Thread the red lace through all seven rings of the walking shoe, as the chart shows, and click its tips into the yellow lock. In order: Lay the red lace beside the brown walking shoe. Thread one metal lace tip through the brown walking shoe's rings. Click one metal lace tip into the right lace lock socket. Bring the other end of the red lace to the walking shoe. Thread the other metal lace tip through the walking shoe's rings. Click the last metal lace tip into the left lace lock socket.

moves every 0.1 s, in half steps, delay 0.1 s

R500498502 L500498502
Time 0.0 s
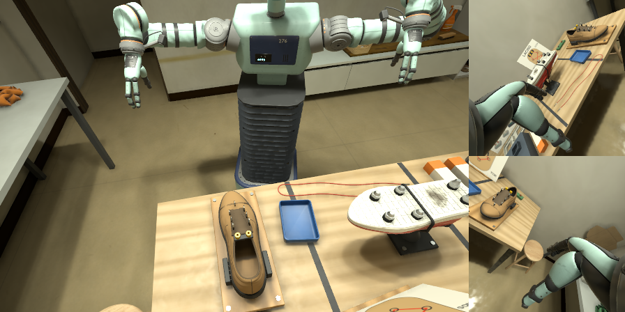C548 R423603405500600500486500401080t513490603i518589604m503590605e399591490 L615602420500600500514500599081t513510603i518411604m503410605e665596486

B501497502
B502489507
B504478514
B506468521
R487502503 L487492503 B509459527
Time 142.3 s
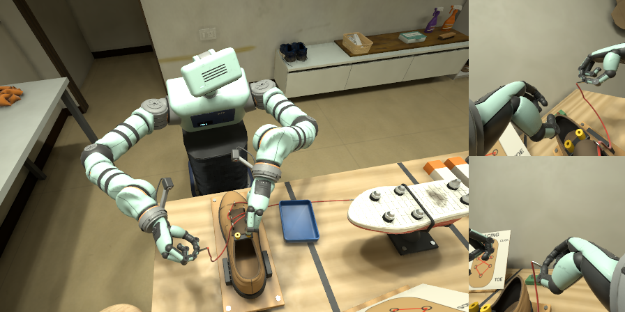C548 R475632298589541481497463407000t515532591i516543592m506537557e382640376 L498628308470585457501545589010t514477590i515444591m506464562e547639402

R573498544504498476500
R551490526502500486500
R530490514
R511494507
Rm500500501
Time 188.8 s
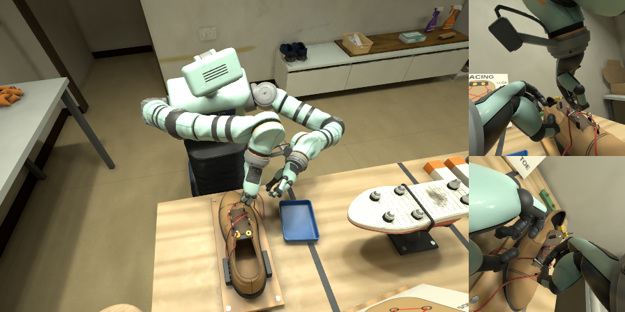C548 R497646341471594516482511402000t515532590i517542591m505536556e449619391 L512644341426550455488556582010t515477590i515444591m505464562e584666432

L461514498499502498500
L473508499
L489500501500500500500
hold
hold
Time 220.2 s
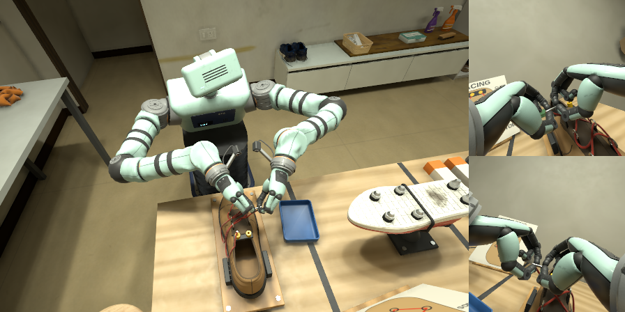C548 R502636324566564460506443418000t515532590i517544592m506536556e402646371 L506637324446570454486547587000t514470591i516456592m505464562e574634420

Lt501497498i501505497m500500498
Lm501500497
hold
Lm500500497
hold
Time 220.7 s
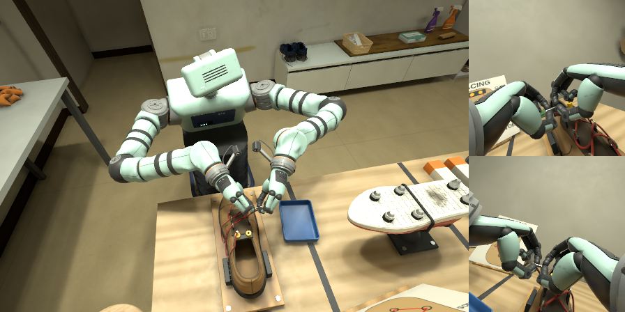C548 R502636324566564460506443418000t515532590i517543592m506536556e402645371 L506637324446570454486547587000t515470590i516457592m506464559e574634420

Rt501502499i500498499 Lm500500498
Rt500501500i500499500
Rt500499500i500501500
Rt500498500 Lm500499499
Rt500497500i500503500
Rt500497500i500503500
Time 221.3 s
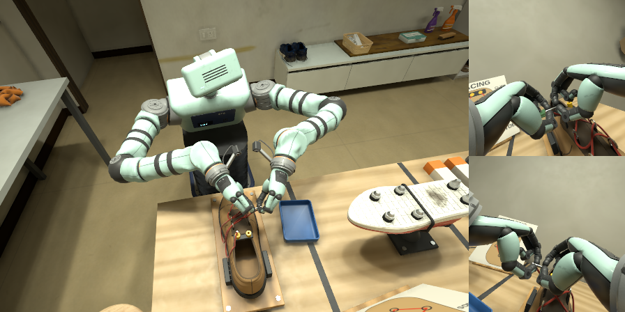C548 R502636324566564460506443418000t515531591i517544592m506536556e402645371 L506637324446570454486547587000t515470590i516457592m506464557e574634420

Rt500495500i499508500m500500501
Rt500495500m500500503
Rm500500504
Rt500499500i499502500m500500504
Rt500501500
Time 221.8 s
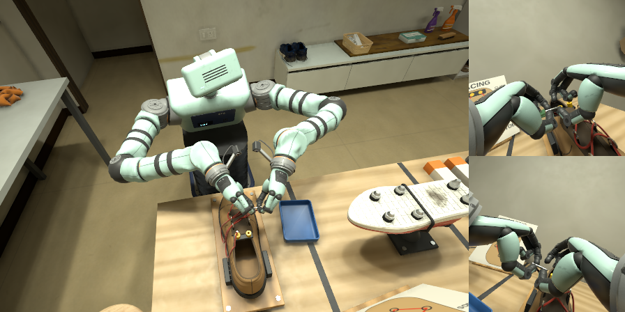C548 R502636324566564460506443418007t515525590i516552592m506536559e402645371 L506637324446570454486547587000t515470590i516457592m506463556e574634420

Rm500500502
R497496503
R488490507
R480486507500498502500 L500500502500498502500
R470498496498492508500 L501514494498490514500
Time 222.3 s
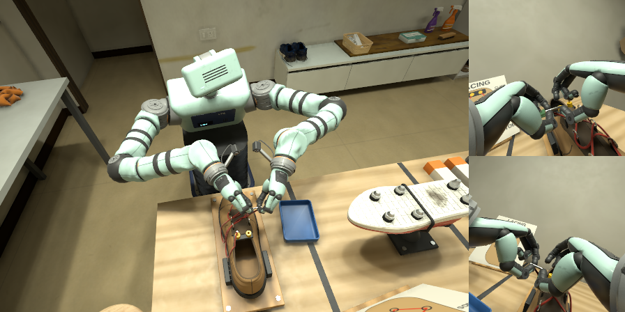C548 R501635324566564460506443418006t515526590i515553592m506536562e401645371 L506637324446570453486547587000t515470590i516457592m506463556e574634420

R467516483497488514500 L501528488495482526500
R474526481498490514500 L499532487496484522500
R484524490500494508500 L498526493498492514500
R492512500 L498512501
L499500504
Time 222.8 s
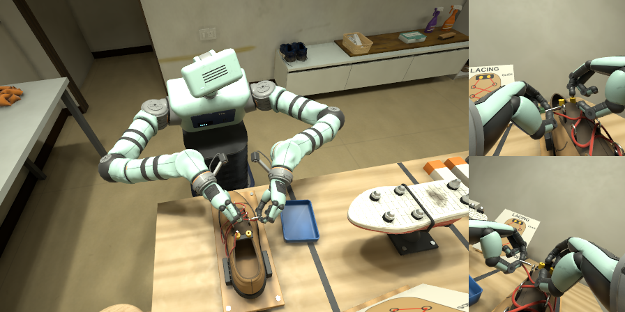C548 R494641321562569464517443420006t515526590i515553592m506536562e393645372 L506644321441560446469545584000t515470590i516457592m506463556e574643418

hold
L498498501
hold
hold
R500496502
R501496502
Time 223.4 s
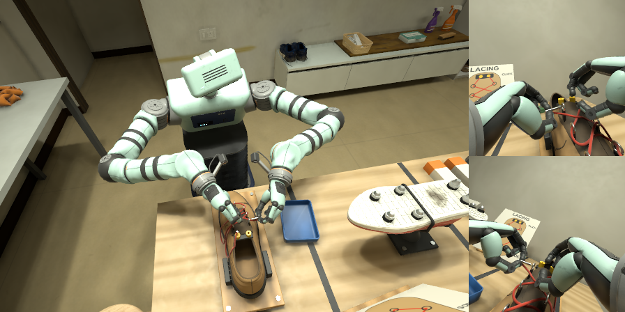C548 R494641321562569464517443420006t515526590i515553592m506536562e393646372 L506644321441560446469545584000t515470590i516457592m506463556e574644418

hold
hold
hold
R504502499500500502500 L498498500498504500500
R509506498 L495498497499508498500
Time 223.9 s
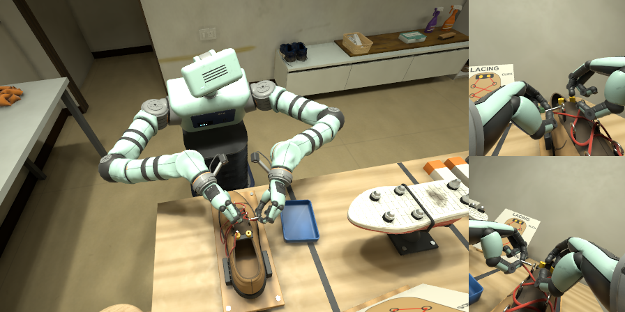C548 R495641321562569464517443420006t515526590i515553592m506536562e393646372 L506644321440560446470545584000t515470590i516457592m506463556e574644418

R511506499 L489498495500506498500
R509506498 L484494498
R507504498 L481494501
R506502500 L482496499
R504500501 L488496499
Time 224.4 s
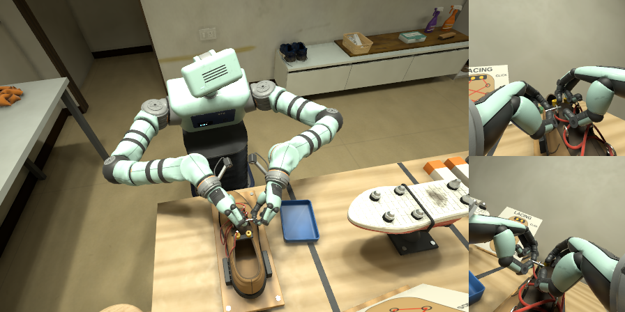C548 R498644320562570464518443420006t515526590i515553592m506536562e396647372 L502644320439560448473546585000t515470590i516457592m506463556e572644416

Le495496497
L499496504
hold
hold
hold
Rt500504500i500495500
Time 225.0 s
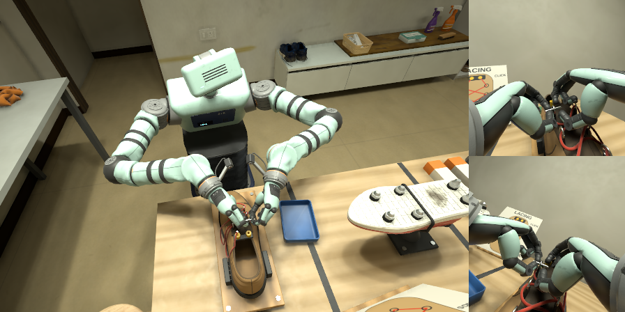C548 R498644320562570464518443420006t515526590i515553592m506536562e397647372 L501644320439560448473546585000t515470590i516457592m506463556e571643416

hold
Ri501495500
Rt500503500i501494500
hold
Rt500503500i501495499
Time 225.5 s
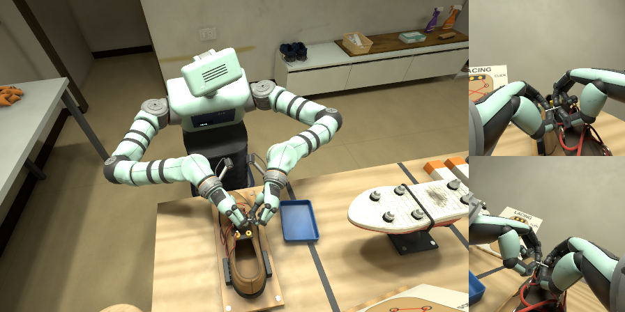C548 R498644320562570464518443420000t515530591i516546592m506536562e397647372 L501644320439560448473546585000t515470590i516457592m506463556e571643416

Rt500499500i500499499
Rt500502499i500497498m500500499
Rt500503498i500496498m500500497
hold
Rt500502499m500500497
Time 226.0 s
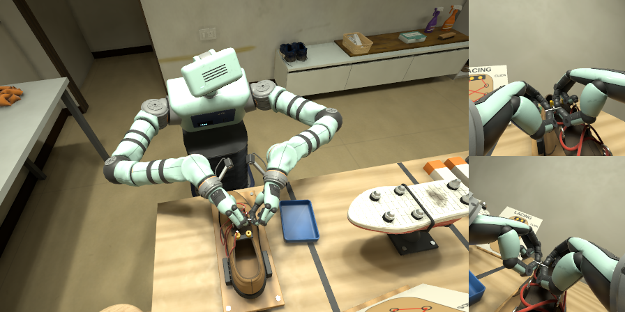C548 R498644320562570464518443420000t515531590i516544592m506536560e397647372 L501644320439560448473546585000t515470590i516457592m506463556e571643416

hold
Rm500500498
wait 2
Lt500498499i500502499
Lt500501500i500496500m500500502
Lt500506500i499489500m500499503
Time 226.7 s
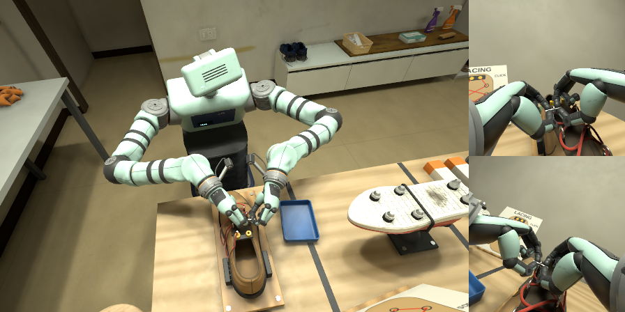C548 R498644320562570464518443420000t515530590i516543592m506536557e397647372 L501644320439560448473546585000t515470590i516457592m506463556e571643416

Lt500507501i499488500m500501505
Lt500507501
Lt500504500m500501503
Lt500501500
hold
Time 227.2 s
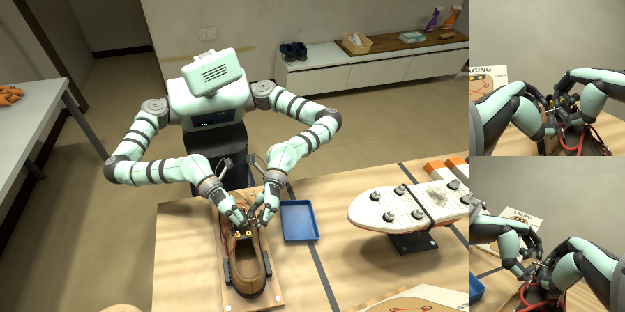C548 R498644320562570464518443420000t514530590i516543592m506536557e397647372 L501644320439560448473546585011t514478591i515445592m506464561e571643416

Lt500499500
hold
R494496500 L501494504
R482492497 L506490508
R470480496e478486505 L510484511
R465466499 L509478513
R453456498501500502500 L507474512
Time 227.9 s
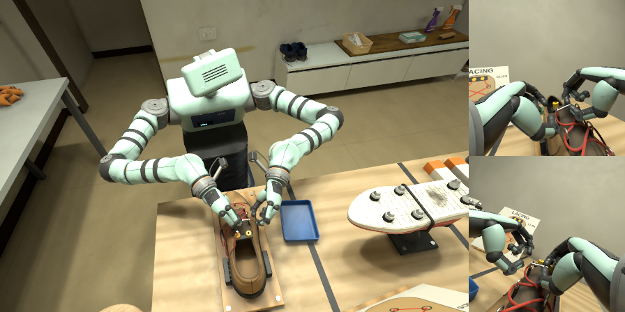C548 R493641318562570464518443420000t514530590i516543592m506536557e393646372 L503642321439560448473546585010t514477591i515444592m506464562e572642417

R435450496506504508500 L508472510
R423446495507506512500 L504474507501502496500
R416446497509506515500 L500478502501502490500
R414446497509506515500 L497484497502502486500
R415446495509506515500 L497486497502502486500
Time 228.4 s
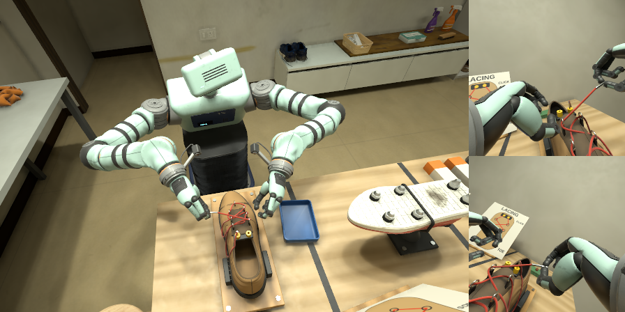C548 R474628317553577466519449416000t514530590i516543592m506536557e382635377 L504636322442563449476547585010t514477591i515444592m506464562e573637419

R415446495509506515500t501503499 L496484499502502486500
R417446495509506515500i501497498 L496484499502502484500
R428452498507506512500m500501499 L497484497502502484500
R445460498 L497484497502502484500
R463474499 L499486498502502484500
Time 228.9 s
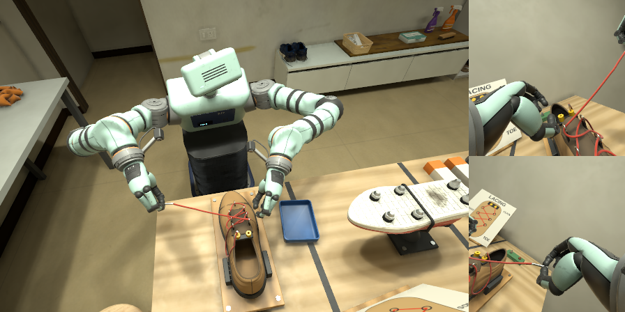C548 R451616316542585469520458412000t514530590i516543592m506537557e374627383 L504633321451572452485548587010t514477591i515444592m506464562e570632417

R485488500i500498499 L497484497502502486500
R514508502502500490500e500506500 L497484497502502486500
R547532504506500470500 L499484498502502484500e481480493
R567548505507498456500m500499501 L498486500504502485500
R573552504508498453500 L498484500502502486500
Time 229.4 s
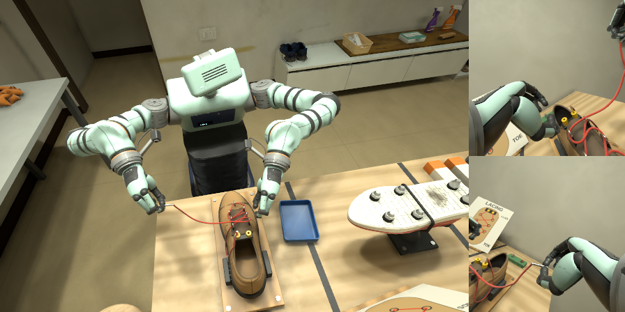C548 R455618315554579471514458410000t515530590i516543592m506537556e372628384 L503630319461580455494547588010t514477591i515444592m506464562e566626416

R573554504510498453500 L497486497502502486500
R573554504510498453500 L497484497502502484500
R577544505507498456500 L498486500501502488500
R585524505505498464500i500497498m500501499
R592510505506498470500
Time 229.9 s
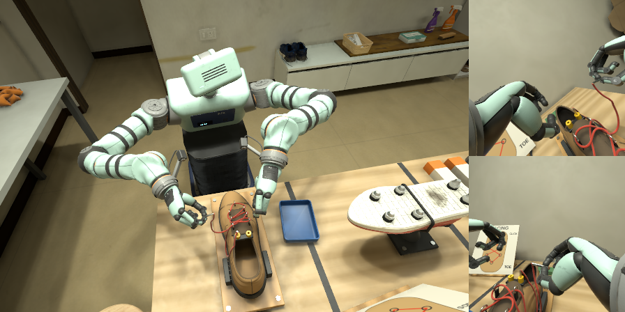C548 R475631316581554478499462407000t515530590i516543592m506536557e376642378 L503628318470585457502546589010t514477591i515444592m506464562e561623414

R592506503505500472500 L501496504500500500500
R575502505504500478500
R547494508501500488500
R521488507
R507492504
